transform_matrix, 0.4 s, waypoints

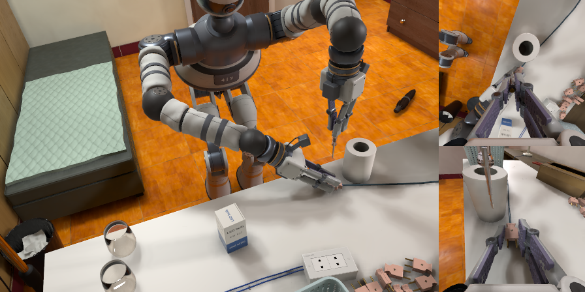R 602 136 33, 32 78 -54, 94 -32 10, 25. L 574 153 191, 0 0 -100, 90 44 0, 10. Camera 1192 -227 766, -74 11 -66, 24 97 -11
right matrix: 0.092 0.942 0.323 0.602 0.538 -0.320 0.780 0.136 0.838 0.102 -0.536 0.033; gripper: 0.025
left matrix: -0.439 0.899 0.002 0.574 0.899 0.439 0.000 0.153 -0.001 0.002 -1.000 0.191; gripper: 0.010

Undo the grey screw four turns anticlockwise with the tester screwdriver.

right matrix: 0.055 0.960 0.274 0.608 0.529 -0.261 0.808 0.130 0.847 0.101 -0.522 0.027; gripper: 0.040
left matrix: -0.149 0.989 -0.002 0.556 0.989 0.149 0.000 0.149 0.000 -0.002 -1.000 0.217; gripper: 0.000
